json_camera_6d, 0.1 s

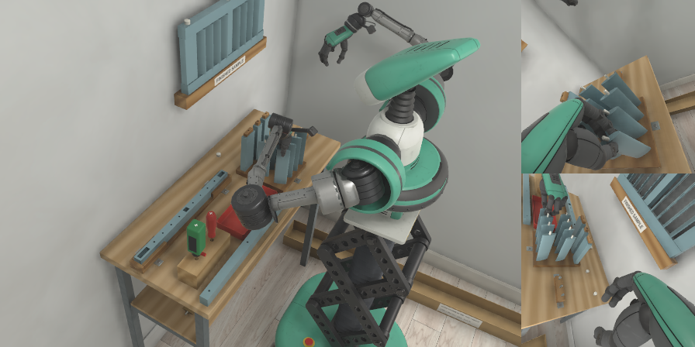R 278 -433 1934, -6 73 68, -96 14 -24, 37, tips 14 21 124, 24 73 125, 6 74 126, -10 40 66, -22 39 60. L 80 -77 1744, -6 73 68, -16 66 -73, 5, tips 15 -38 124, 22 -58 124, 4 -57 122, -10 -40 67, -22 -39 60. Base. Camera 1291, 6 -73 -68
{"right": {"position": [0.278, -0.433, 1.934], "rotation": [0.270, 0.667, -0.695, -0.961, 0.142, -0.236], "gripper": 0.037, "thumb": [0.014, 0.021, 0.124], "index": [0.024, 0.073, 0.125], "middle": [0.006, 0.074, 0.126], "ring": [-0.010, 0.040, 0.066], "little": [-0.022, 0.039, 0.060]}, "left": {"position": [0.080, -0.077, 1.744], "rotation": [0.986, 0.153, -0.072, -0.156, 0.662, -0.733], "gripper": 0.005, "thumb": [0.015, -0.038, 0.124], "index": [0.022, -0.058, 0.124], "middle": [0.004, -0.057, 0.122], "ring": [-0.010, -0.040, 0.067], "little": [-0.022, -0.039, 0.060]}, "base": [0.000, 0.000, 0.000]}

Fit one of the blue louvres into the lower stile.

{"right": {"position": [0.278, -0.433, 1.934], "rotation": [0.269, 0.667, -0.695, -0.961, 0.142, -0.236], "gripper": 0.038, "thumb": [0.014, 0.021, 0.124], "index": [0.024, 0.073, 0.125], "middle": [0.006, 0.074, 0.126], "ring": [-0.010, 0.040, 0.066], "little": [-0.021, 0.039, 0.060]}, "left": {"position": [0.081, -0.088, 1.734], "rotation": [0.986, 0.154, -0.072, -0.157, 0.662, -0.733], "gripper": 0.000, "thumb": [0.016, -0.044, 0.122], "index": [0.021, -0.054, 0.123], "middle": [0.005, -0.055, 0.121], "ring": [-0.010, -0.040, 0.067], "little": [-0.021, -0.039, 0.060]}, "base": [0.000, 0.000, 0.000]}
